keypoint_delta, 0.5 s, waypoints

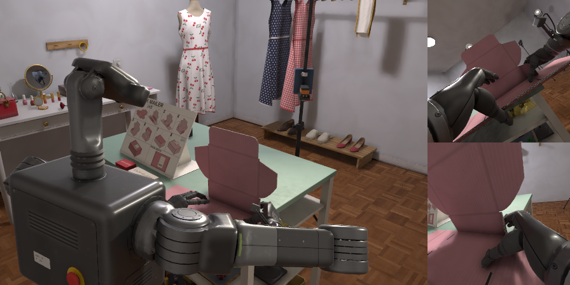R 128 692 1051, -54 52 66, 60 -30 74, 96, tips 23 -12 122, 20 95 126, 4 104 125, -12 105 122, -28 102 104. L -56 666 1011, 65 61 45, -50 79 -36, 96, tips 15 11 123, 21 -104 125, 4 -104 126, -12 -104 122, -28 -102 103. Base. Camera 1516, 0 37 93, 100 0 0

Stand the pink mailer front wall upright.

R496508500507506500497505495t476500498i502494501m500500500r500500500l500501499 L539452544441523434469590475t500494502i500500500m500500500r500500500l499498500 B500499500
